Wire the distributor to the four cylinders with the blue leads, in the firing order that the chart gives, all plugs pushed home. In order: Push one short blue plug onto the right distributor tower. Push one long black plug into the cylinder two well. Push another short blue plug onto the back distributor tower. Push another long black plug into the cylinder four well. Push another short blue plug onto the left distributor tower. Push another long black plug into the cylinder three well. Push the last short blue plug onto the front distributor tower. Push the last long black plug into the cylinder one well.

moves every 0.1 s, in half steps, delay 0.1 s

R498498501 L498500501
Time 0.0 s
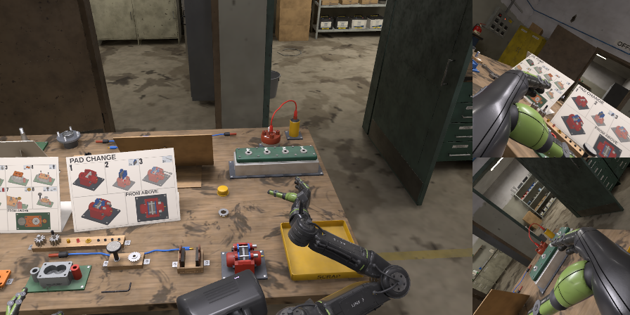C533 R537700508442507581582502558096t515488623i521606624m504606625r487607622l472604602e607731437 L361731417532508594587538467096t515512623i521394624m504394625r487393622l472396602e397805348

Lm500502500
Li498500500m500519499r500511501l500502501
Li496500500m500544485r500542494l502524507
Li495500500m502554462r502563467l506554496
Lm502539457r503549448l507560468
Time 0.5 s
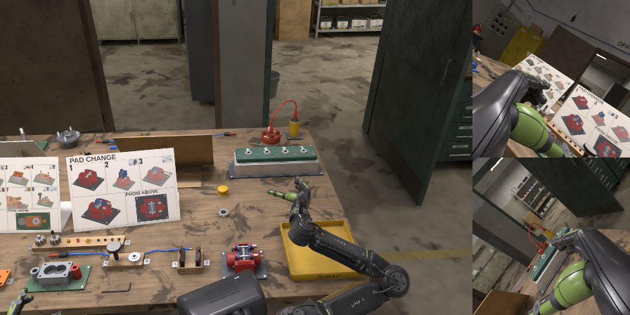C533 R537700508442507581582502558096t515488623i521606624m504606625r487607622l472604602e607731437 L361731417532508594587538467075t515512623i517395624m505449598r489451601l476440605e397805348

Li498500500m502516471r502521458l505536455
Ll501510466
Lm500501494l500499485
Lm500500495r500500498
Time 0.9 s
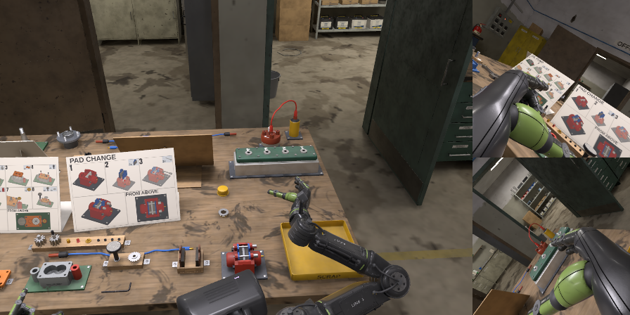C533 R537700508442507581582502558096t515488623i521606624m504606625r487607622l472604602e607731437 L361731417532508594587538467072t515512623i515395624m506457578r490461570l478462562e397805348

Rm500498500 Lr500500498l500499497
Ri498500500m500481499r500489501l500498501 Lr500500498
Ri496500500m500456485r500458494l502476507 Lr500500498
Ri495500500m502446462r502437467l506446496
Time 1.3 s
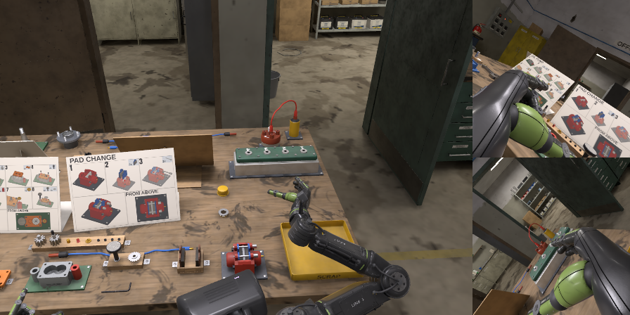C533 R537700508442507581582502558085t515488623i518605624m504570616r487575619l473587608e607731437 L361731417532508594587538467072t515512623i515394624m506456574r490461567l478461559e397805348

Rm502461457r503451448l507440468 Lr500499499l501500500
Ri498500500m502484471l505464455 Lr500499499
Rl501490466
Rm500499494l500501485
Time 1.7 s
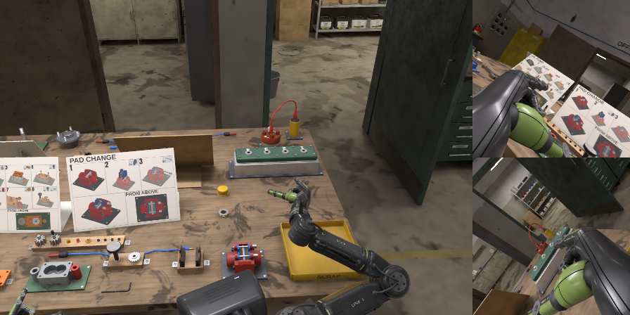C533 R537700508442507581582502558072t515488623i515605624m506544579r490539571l479538566e607731437 L361731417532508594587538467072t515512623i515394624m506456574r490460566l479461559e397805348

Rm500500495r500500498
R499496498r500501496l500501497 L499496498
R499490498r500501496e500490500 L499490498e500490500
R497480499r500500498e500478500 L497480499e502480499
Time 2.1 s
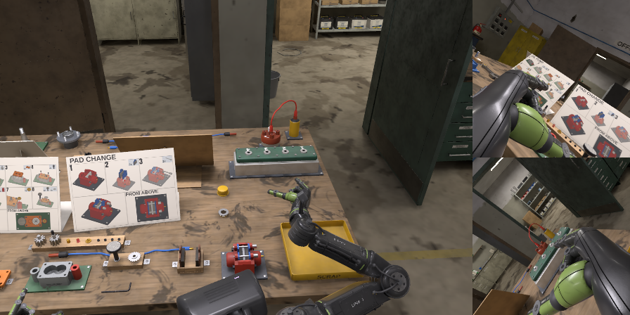C533 R537699508442507581582502558072t515488623i515606624m506544574r490540567l478539560e607731437 L361730417532508594587538467072t515512623i515394624m506456574r490460566l479461559e397804348

R498470501r500500499e501468497 L498470501e502470499
R498462501e500462500 L498464501e500464500
R498452501e498460504 L500454500e497458502
R497448499e497460509 L499450498e494454502
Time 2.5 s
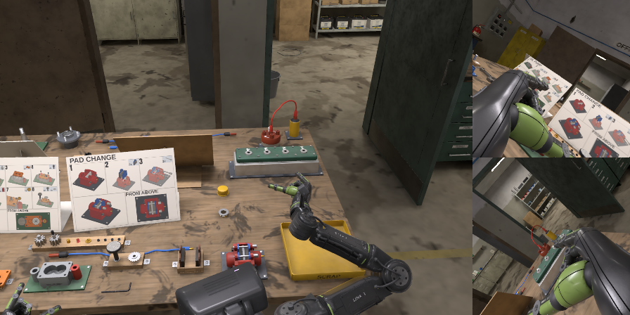C533 R537691508442507581582502558072t515488623i515606624m506544574r490540566l478539559e606723437 L361721417532508594587538468072t515512623i515394624m506456574r490460566l479461559e397796348

R497450499e497460507 L497452499e496454500
R498454501e499460503 L498454501e497456499
R500456500e500460500 L500456500e500458500
R499456498e500458500 L500458500e500458500
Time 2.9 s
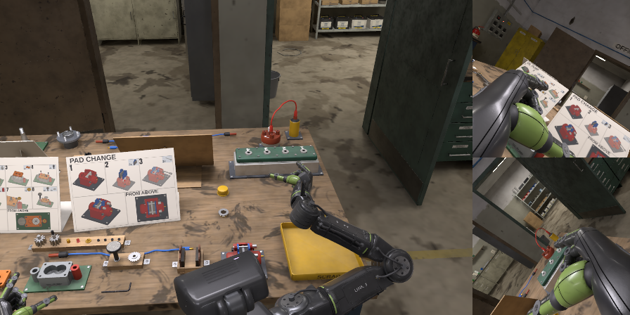C533 R537679508442507581582502558072t515488623i515606624m506544574r490540566l478539559e606714438 L361710417532508594587538467072t515512623i515394624m506456574r490460566l479461559e396786348

R499460498e501458497 L500462500e503460501
R497458499e502458499 L497460499e500460500
R497458499e500460500 L497460499e500460500
R498462501e502460499 L499460498e500460500
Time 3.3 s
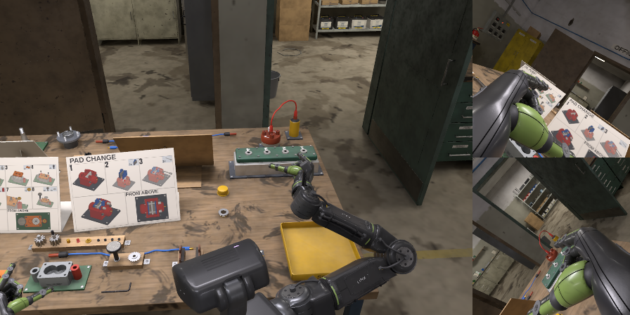C533 R536672508442508581582502558072t515488623i515606624m506544574r490540566l478539559e606705438 L361702417532508594587538467072t515512623i515394624m506456574r490460566l479461559e396777348

R500458500e500460500 L500460500e500460500
R499456498e500460500 L500458500e500460500
R499458498e500460500 L499458498e500458500
R499456498e500460500 L499456498e500458500
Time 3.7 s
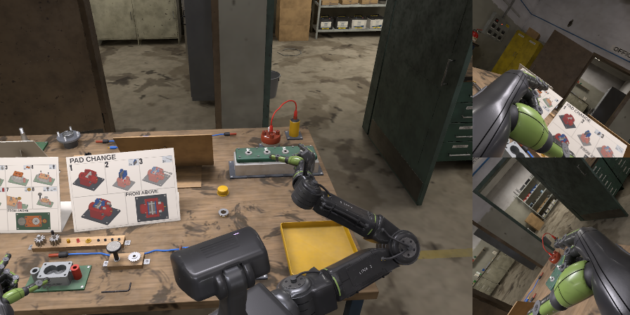C533 R536663508442508581582502558072t515488623i515606624m506544574r490540566l478539559e606696438 L361694417532508594587538467072t515512623i515394624m506456574r490460566l479461559e396769348

R499456498e500458500 L499456498e500458500
R499458498e500458500 L499458498e500458500
R499460498e501458497 L499462498e503460501
R499458498e501458497 L500460500e503460501
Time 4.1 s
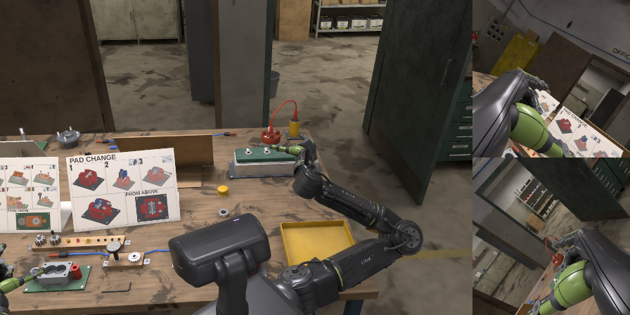C533 R536654508442508581582502558072t515488623i515606624m506544574r490540566l478539559e606687438 L361684417532508594587538467072t515512623i515394624m506456574r490460566l479461559e396759348

R500456500e500458500 L500456500e500458500
R500456500e500458500 L499456498e500458500
R499456498e500458500 L499458498e500458500
R499460498e502458496 L499462498e502462499
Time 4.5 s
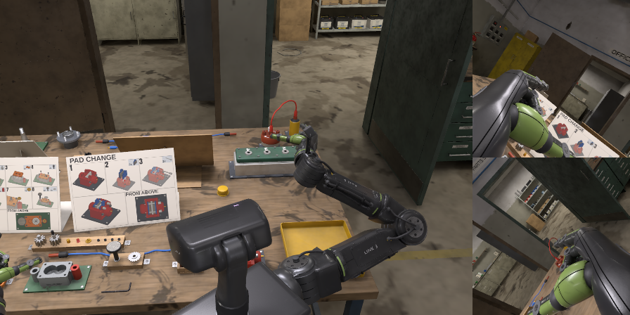C533 R536644508442507581582502558072t515488623i515606624m506544574r490540566l478539559e606678438 L361675417532508594587538467072t515512623i515394624m506456574r490460566l479461559e396750348

R499468498e503458491 L499468498e508466497
R499478498e505466490 L499480498e509476499
R501488497 L499490498e504488500
hold
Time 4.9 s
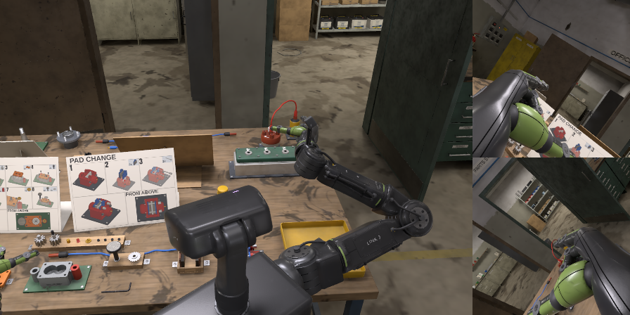C533 R536640509442508581582502558072t515488623i515606624m506544574r490540566l478539559e607671436 L361671417532508594587538467072t515512623i515394624m506456574r490460566l479461559e397745348

L501496497
hold
hold
hold
B502501495
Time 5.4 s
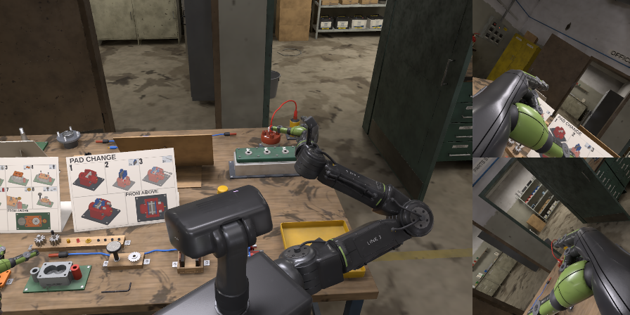C533 R536640509442507581582502558072t515488623i515606624m506544574r490540566l478539559e607671436 L361671417532508594587538467072t515512623i515394624m506456574r490460566l479461559e397745348

B507502484
B514503469
B521505454
B527506442
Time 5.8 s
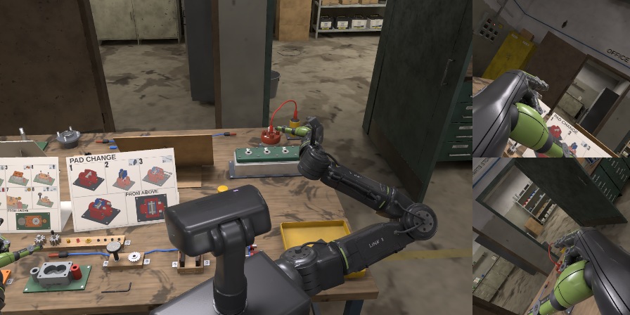C533 R543640507448507585585502552072t515488623i515606624m506544574r490540566l478539559e608671430 L362670428538507592584538462072t515512623i515394624m506456574r490460566l479461559e392745360

B530507434
B532507431
B532507431
B530506435
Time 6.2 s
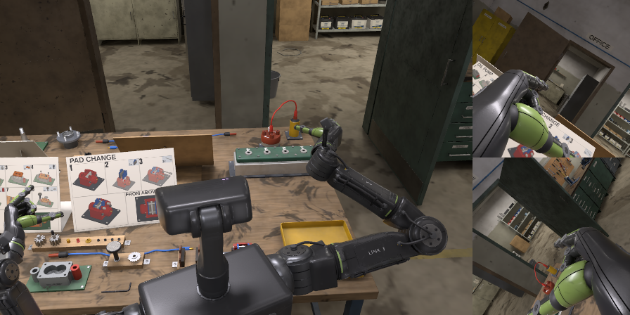C533 R560640505466507594594502534072t515488623i515606624m506544574r490540566l478539559e609671415 L367671463556508583575538446072t515512623i515394624m506456574r490460566l479461559e383745391

B525506443
B520505454
B514503469
B507502485
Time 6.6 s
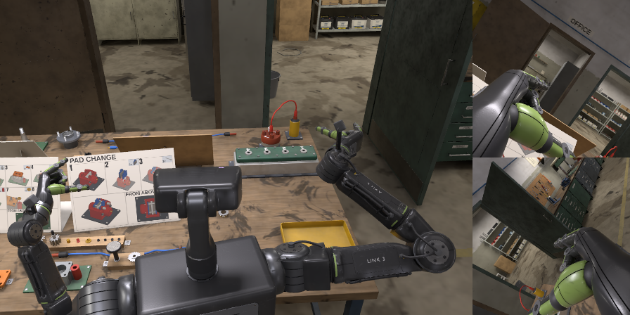C533 R573640501481508598598502519072t515488623i515606624m506544574r490540566l478539559e608671405 L376671490568508573565538434072t515512623i515394624m506456574r490460566l479461559e381745413

hold
hold
hold
hold
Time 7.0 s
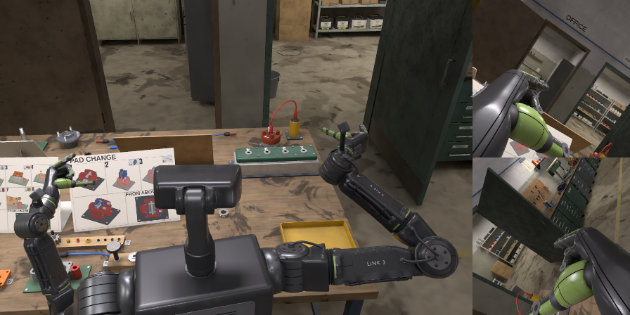C533 R575640499483507598598502517072t515488623i515606624m506544574r490540566l478539559e608671404 L378671492569508572565538434072t515512623i515394624m506456574r490460566l479461559e380745414

hold
hold
hold
hold
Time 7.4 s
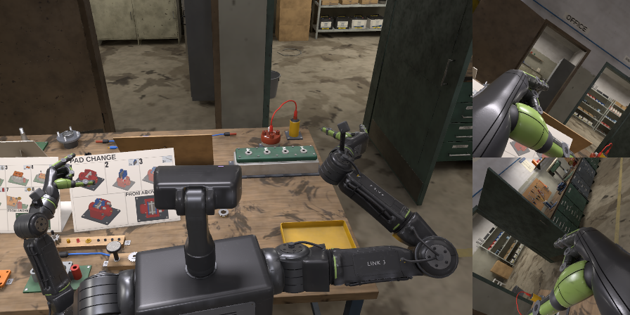C533 R575640500483508598598502517072t515488623i515606624m506544574r490540566l478539559e608671405 L377671492569508572565538434072t515512623i515394624m506456574r490460566l479461559e381745414

R489512512496496500500t500502501i500498501 L493506497497500507500t500498501i500502501
R477528531488492500500t500512502i500489502 L486514500493500514500t500488502i500511502
R465544553481488500500t500512501i500488501 L479522504488500522500t500488501i500512501
R457556566475484502500t500512501i500490500 L476530506485500529500t500488501i500510500
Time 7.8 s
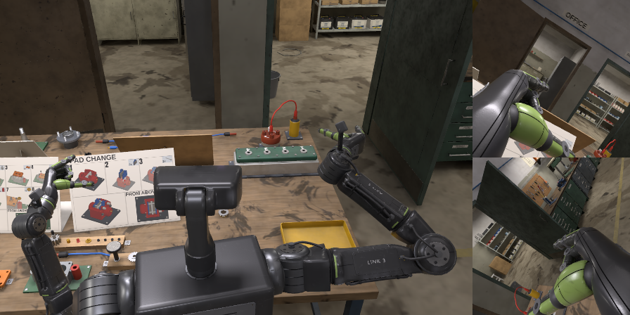C533 R571646507477515596597504522058t515496624i515595627m506544574r490540566l478539559e608673413 L375674492568518571561540432058t515504624i515405627m506456574r490460566l479461559e376743412

R452564574472482501500t500507500i500495497 L473534506483498532500t500493500i500505497
R451564572474482500500i500491488 L473534506482498531500i500509488
R450564570474482500500t500501497i501488482 L474532505482500531500t500499497i501512482
R450562566474482500500t500505493i501490486 L476530504483500532500t500495493i501510486
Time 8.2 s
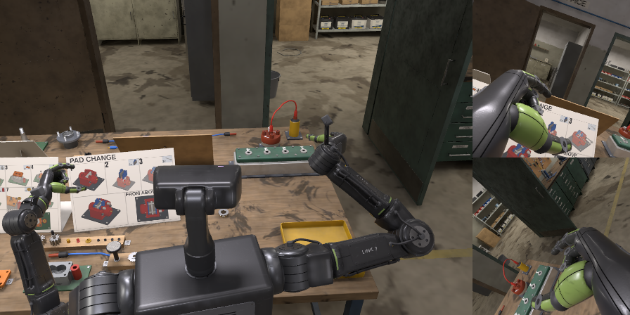C533 R561659521466532588594509533045t515504625i515583618m506544574r490540566l478539559e604686436 L370682494562540568552544427045t515496625i515417618m506456574r490460566l479461559e368738407

R442560557476482496500t501511485i501491493 L476530504485498531500t501489485i501509493
R431558547477480494500t501510484i501490499 L475532502485498531500t500490484i500503498
R421554537478478492500t500510489i500495500e455526567 L476532504483498530500t500490489i500505500
R414552529481478489500t500509495i500495500e455520560 L477530505483498530500t500492496i500501500
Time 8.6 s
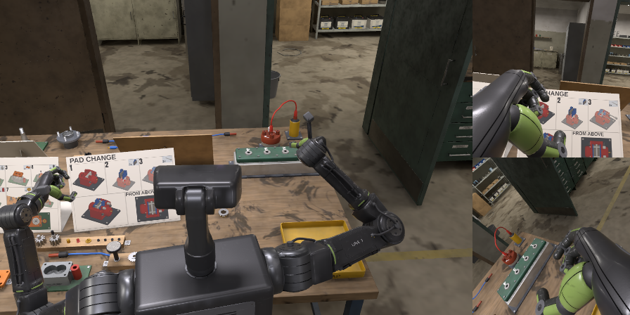C533 R547673533455549575588514545026t517516609i517570608m506544574r490540566l478539559e594694453 L364690495549562562542545421028t516484609i516427607m506456574r490460566l479461559e362733404

R411552524480478487500t501511499 L477530505483500530500t500498500i501506499m500500499r500500499
R409554525481476489500t500501499i501496498 L479530504483500530500t500499500i500502500m501500500
R409556525481476489500t500499500i500498500 L479532504483498530500t501498499m500500501
R411554524480476487500t500501500 L479530504485498531500t501497499m500500501
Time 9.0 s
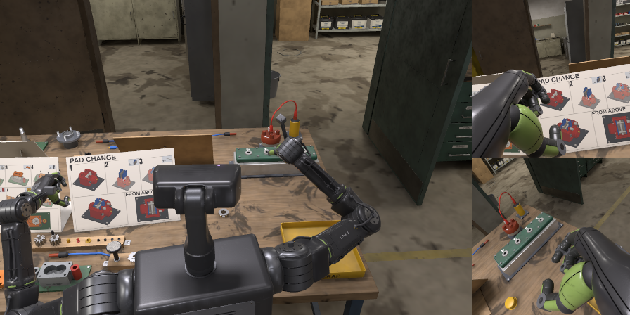C533 R524688539448565555579514559017t517523606i518566607m506543574r490540566l478539559e582698465 L358699497531580552531543415020t516479607i517431607m507457574r490460566l479461559e358728401

R409550518481476486500 L479530504486500530500t501496499i501504499m500500499l500500499
R408548512483476485500t501504500 L479532504485500529500t500499500i500499500m500500499l500500501
R406546499485474481500t501504498i501495498m500500499r500500499l501500499e440502539 L482532505485498529500l500500501
R404544488487474480500t500502500i500500499m500500501r500501500l501500500e442498535 L482530505485498529500m500500501
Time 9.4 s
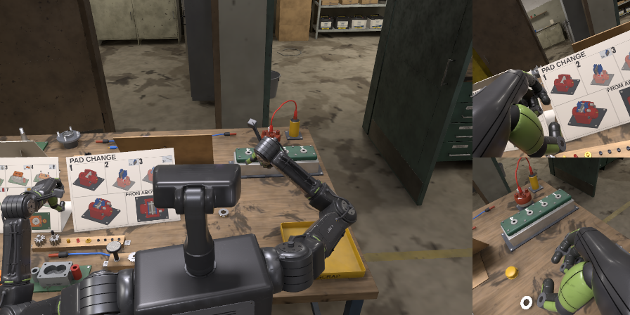C533 R506698542448576538571514570013t517527606i517566608m506543574r490540566l478539559e568700475 L353706497514589543523539411017t517476606i517431607m506456574r490460566l479461560e355724400

R404542481489472479500i500501500m500500501 L482530505485500529500
R405540478489472479500l500500501 L482530505485500529500
R404540476490472478500 L482532505485498529500
R401540476489472476500 L482532505485498529500
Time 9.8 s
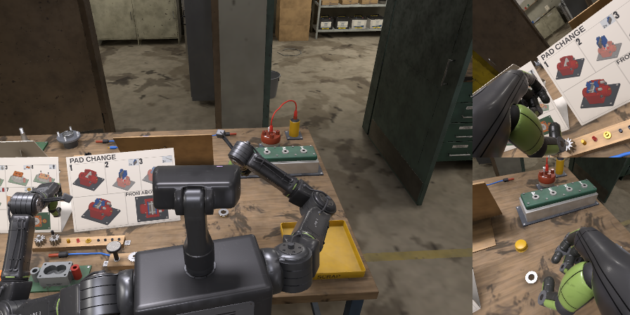C533 R485708538456587520556510582012t517528607i518566607m506543575r490541566l479539560e553700482 L347713499494594532516533407019t517476607i517430608m506457575r490460566l479461560e353721400

R403540475489472476500r500499500 L484532505485500529500
R406538473490472478500e418490517 L484530505485500529500
R414534467492472477500e427486512 L483530504486500526500
R420530461495472474500 L483530504486500526500
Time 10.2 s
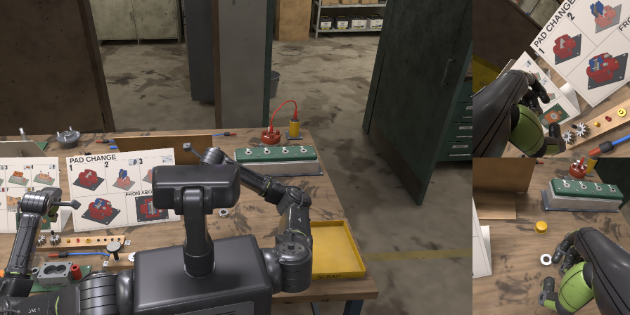C533 R464717532470595505539508592012t517528607i518566607m506543575r490540566l479539560e535699486 L342721500474594521510524404019t517477607i517430608m506457575r490460566l479461560e353719401

R425526453498474475500e425480506 L486528504487498528500
R425524451498474475500e434458505 L486528504489498526500
R431522452500472474500e432452501 L486530504487500525500
R432524451500472474500e425472494 L484530505486500526500
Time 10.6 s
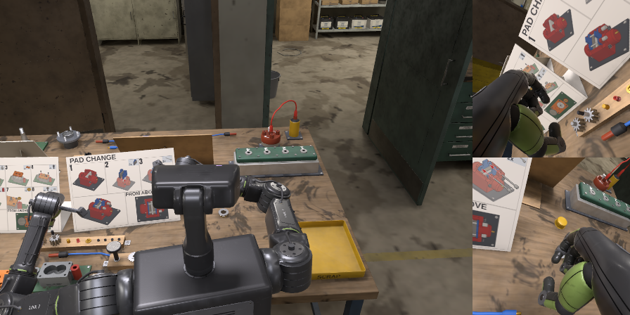C533 R446725521493600499519503598012t517528607i518566607m506543575r490540566l479539560e520691487 L337729501454588510507515401019t517477607i517430608m506457575r490460566l479461560e353720403

R435534451499474477500e423492488 L484530505486500526500
R442548454500478478500e427510483 L486530504487500525500
R451566458501480480500e438536478 L486528504487500525500
R463582462501482483500e447546477 L486528504487498525500
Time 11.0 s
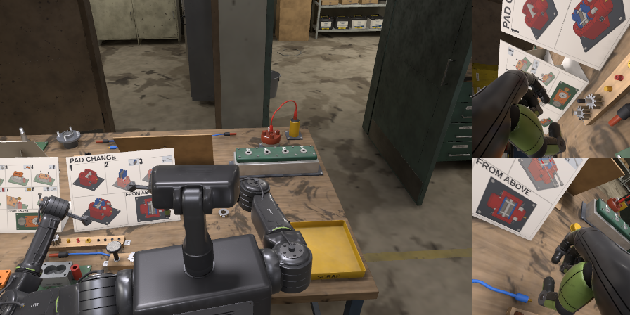C533 R434734512509600498503501600012t517528607i518566607m506543575r490540566l479539560e505693483 L333735502440580502505506400019t517477607i517430608m506457575r490460566l479461560e355721406

R476586470502488489500e461542480 L489522505490500521500
R484582479503492493500 L495516503493500514500
R494576487 L499506498
R501566494
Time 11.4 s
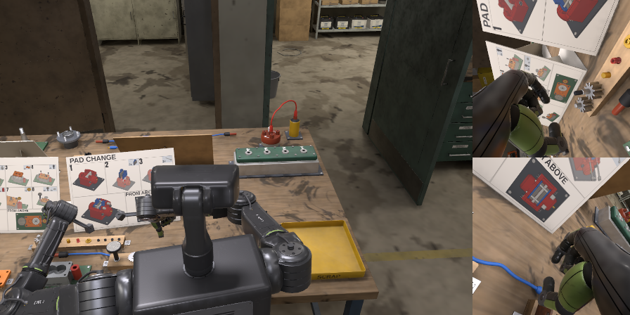C533 R429752507517598501495500600012t517528607i518566607m506543575r490540566l479539560e500702479 L330740503430571496505500400019t517477607i517430608m506457575r490460566l479461560e356722407

R503550498500500500500
R502534496 L502496499
R502518496
R502504499
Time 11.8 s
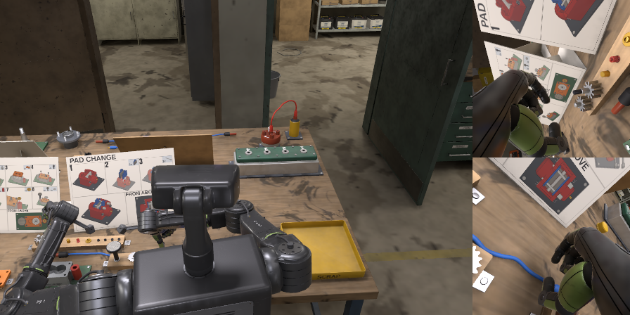C533 R429763507518598500495500600012t517528607i518566607m506543575r490540566l479539560e499707478 L330740502430571496505500400019t517477607i517430608m506457575r490460566l479461560e356722407

hold
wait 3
R503496498 L503496498
R505494497 L505494497
hold
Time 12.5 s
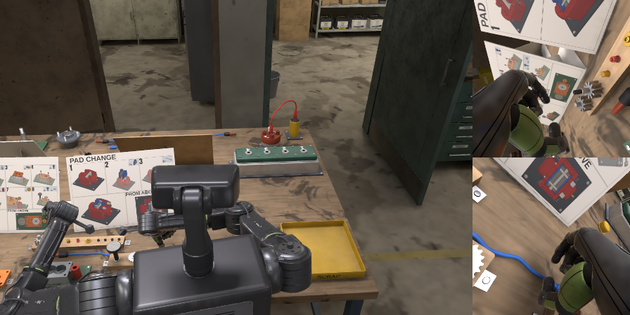C533 R429763507518598501495500600012t517528607i518566607m506543575r490540566l479539560e499707478 L330739502430571496505500400019t517477607i517430608m506457575r490460566l479461560e356722407

L502496496
hold
hold
R502510499
R503522501500502500500
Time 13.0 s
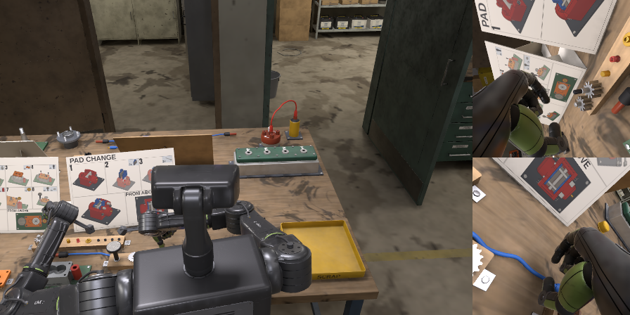C533 R429764507518598501495500600012t517528607i518566607m506543575r490540566l479539560e499708478 L330739502430571496505500400019t517477607i517430608m506457575r490460566l479461560e356722407

R501534502500504500500
R501538502
R501534502501502502500
R503528501e491526487
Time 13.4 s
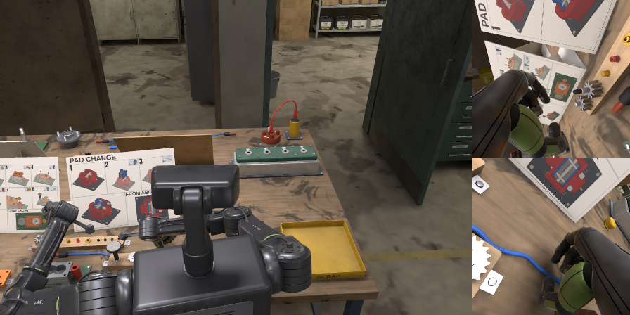C533 R429772508518598500497500600012t517528607i518566607m506543575r490540566l479539560e498712475 L330739502430571496505500400019t517477607i517430608m506457575r490460566l479461560e356722407

R502520499e494522487
R503512498
R503504498
hold
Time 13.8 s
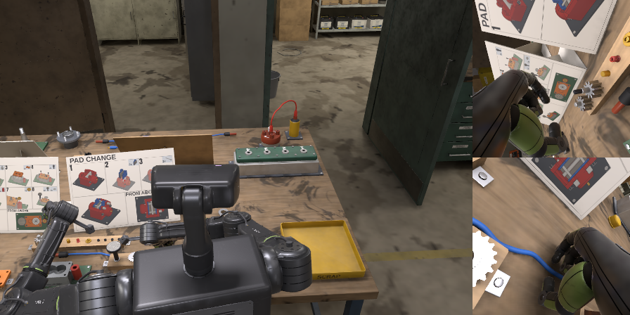C533 R429775508517599500497500600012t517528607i518566607m506543575r490540566l479539560e498715474 L330739502430571496505500400019t517477607i517430608m506457575r490460566l479461560e356722407

hold
R502502499
R502506499
hold
R502502496500500500500
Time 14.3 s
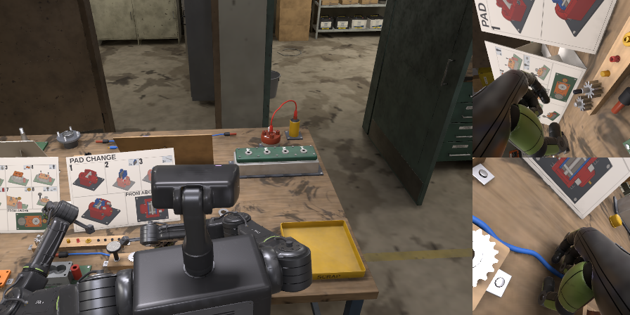C533 R429776508517599501498500600012t517528607i518566607m506543575r490540566l479539560e498715474 L330739502430571496505500400019t517477607i517430608m506457575r490460566l479461560e356722407

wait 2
Rt500505500i500496501
hold
Ri500496501
Ri500496501
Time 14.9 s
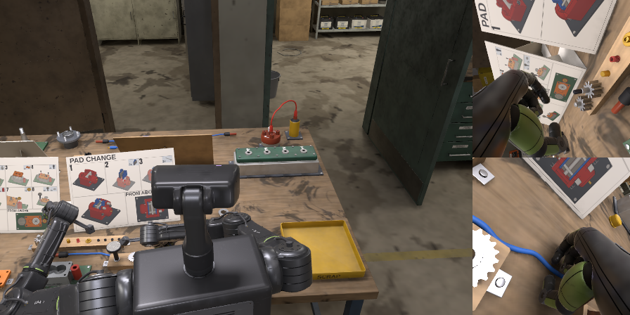C533 R429776508517599501498500600006t517533606i518563607m506543575r490540566l479539560e497715473 L330739502430571496505500400019t517477607i517430608m506457575r490460566l479461560e356722407

Ri500496501
Rt500502500i500496501
Rt500503500i500496501
Ri501496501
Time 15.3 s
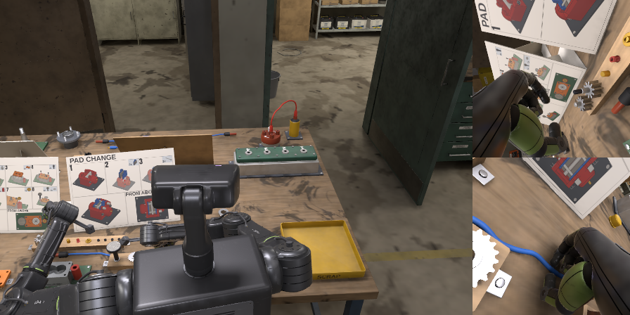C533 R429776508517599501498500600001t517535607i518559607m506543575r490540566l479539560e497715473 L330739502430571496505500400019t517477607i517430608m506457575r490460566l479461560e356722407

Rt501503500i501495501
Ri500495500
Rt500503500i500495500
Ri500495500
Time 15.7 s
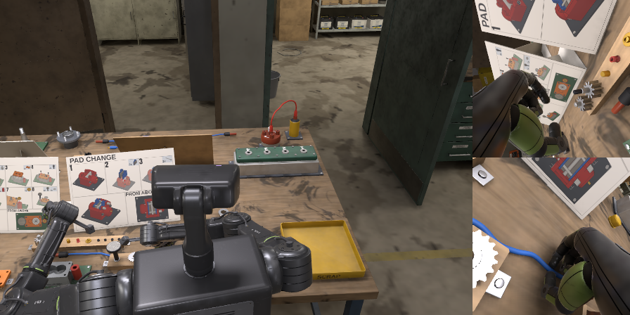C533 R429776508517599501498499600000t517536607i519555608m506543575r490540566l479539560e497715473 L330739502430571496505500400019t517477607i517430608m506457575r490460566l479461560e356722407

Rt501505499
Rt501506497i501494497m500500499r500501499l500500499
Rt502512493i503489493m500500497r500500497l500500497
Rt502516490i503485490m500500497
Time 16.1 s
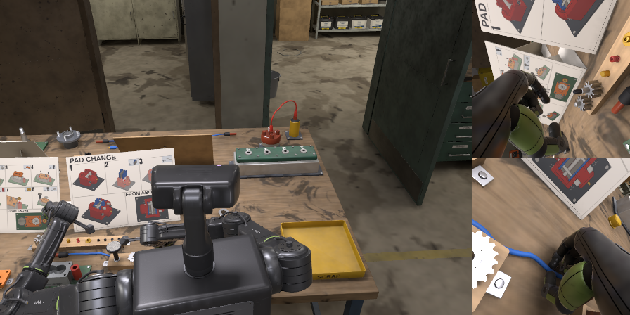C533 R429776508517599501498500600000t517537607i519555608m506543574r490540566l479539559e497715473 L330739502430571496505500400019t517477607i517430608m506457575r490460566l479461560e356722407

Rm500500497r500500497l501500497
Rm500500497r500500497
R503496498m500500497r500500497l501501498
R504484500m500500497r500500497l500501498
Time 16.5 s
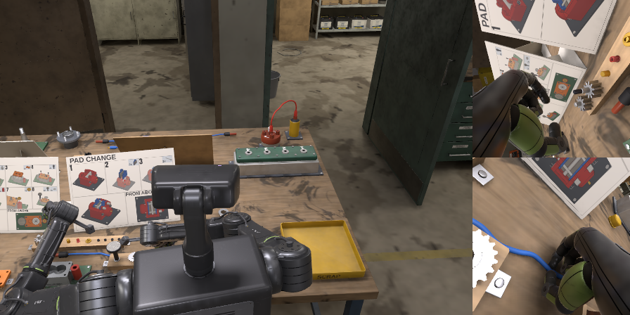C533 R429776508517599501498500600000t517538607i519554608m506543570r490540562l479539556e498715474 L330739502430571496505500400019t517477607i517430608m506457575r490460566l479461560e356722407

R510468508500496500500m500500497r500500497l500500498 L506496498
R518454517500492500500t502514492i502487492m500500497l500500498 L513496499
R531452530500490500500t501509495i501491495m500500497r500501497l500501498 L523496499
R542456542500488500500t501507496i501493496m500500497l500501498 L533496500500498500500
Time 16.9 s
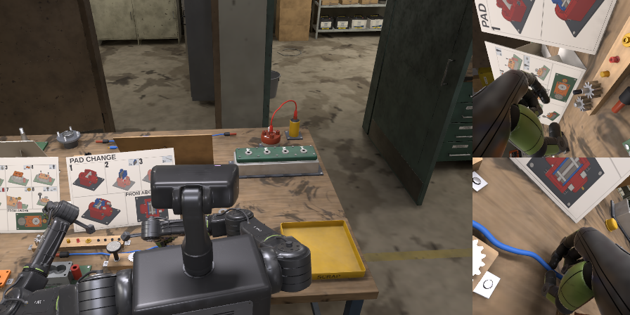C533 R431769511517598501493500600000t517538607i519554608m506544566r491540558l479540553e503711478 L331739502430571496505500400019t517477607i517430608m506457575r490460566l479461560e356722408

R550464551500488500500m500501498 L542498502500496500500
R557470556500486500500r499501499l500501499 L550498503500496500500
R565476553500486500500m500501499r499502499e565478523 L558498505500496500500
R574482548500488500500i501492496e571480518 L568498506498496501500
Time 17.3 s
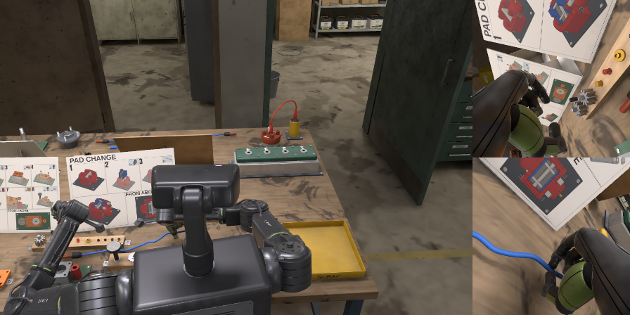C533 R444761524517598503483500598000t518537607i519554608m506545563r490542556l478542551e516707483 L342739503430571495508500400019t517477607i517430608m506457575r490460566l479461560e359725412

R580492539500490500500e576490510 L578500507498494501500
R587498532498492501500r500501500e581494504 L588500510501494502500
R592502528498494501500 L593502511500494500500
R594502527500494500500 L593502511500494500500
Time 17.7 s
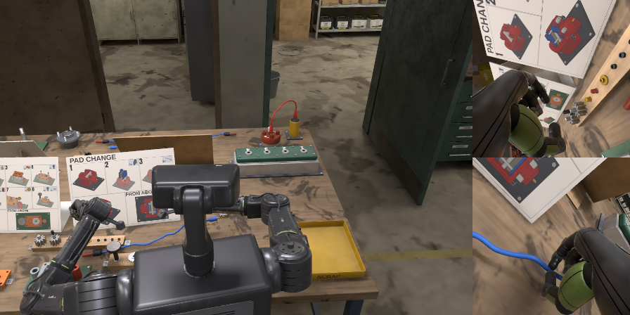C533 R462760532517599504476500597000t517537607i519554608m506545563r490543556l478542551e535705484 L360740505430571491512500401019t517477606i517429608m506456575r490460566l479461560e367729421

R591502527500494500500 L593502511500494500500
R591502527500494500500 L592500510500494500500
R592502528500492500500e576486484 L590500511
R592502528500492500500 L591502512500496500500
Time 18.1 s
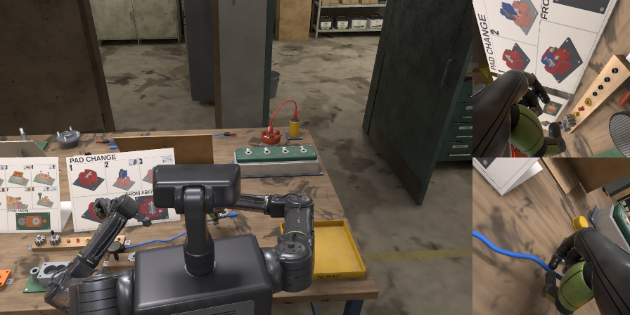C533 R480761537517598505472500596000t517537607i519554608m506545563r490543556l478542551e552704481 L378741508430571489516500401019t517477606i517430608m506456575r490460566l479461560e379733431

R589502528500494500500 L590504511500494500500
R587504525500494500500 L588502510500494500500
R581510522 L582508509500494500500
R570520519500496500500 L573514510
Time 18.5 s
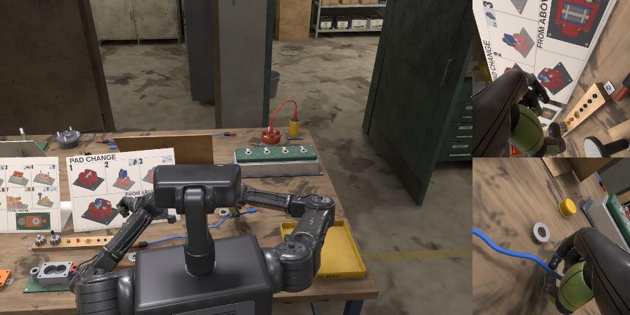C533 R501763544516599506467500594000t517537607i519554608m506545563r490543556l478542551e565702476 L400742511431571486520500402019t517477606i517430608m506456575r490460566l479461560e393734440

R557532515 L563520509500496500500
R549540509e517510486 L554526506500494500500
R537540505e509508492 L544526505
R528530503 L531520504500498500500
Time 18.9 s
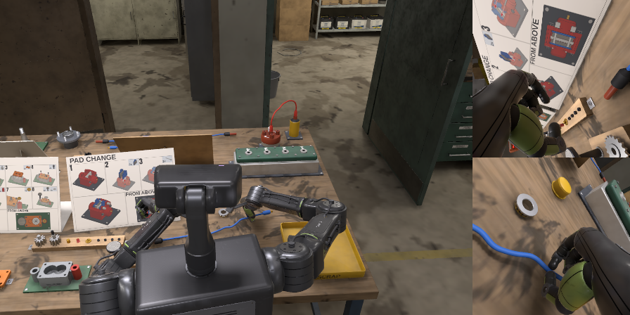C533 R511771547516599506466500594000t517537607i519554608m506545563r490543556l478542551e569704473 L411747513431571483523500403019t517477606i517430608m506456575r490460566l479461560e403735443

R516518502 L519512500
hold
L499498498
R498496497
